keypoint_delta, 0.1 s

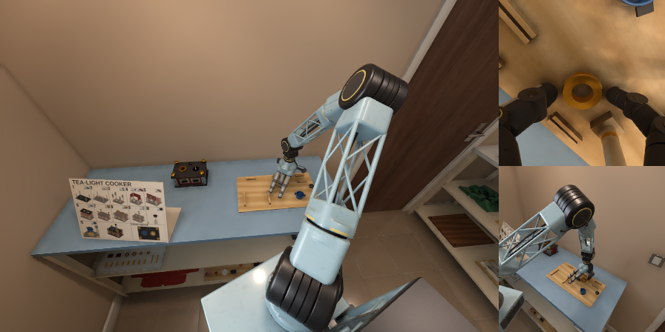R 212 849 733, 1 100 -1, -56 0 -83, 55, tips 0 -40 175, 30 125 157, 0 39 178, -30 122 159. Base. Camera 1760, 0 70 71, 100 0 0

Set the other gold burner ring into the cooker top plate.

R500500500496500494504501507t500505500i500500500m500495500r500503498 B500500500
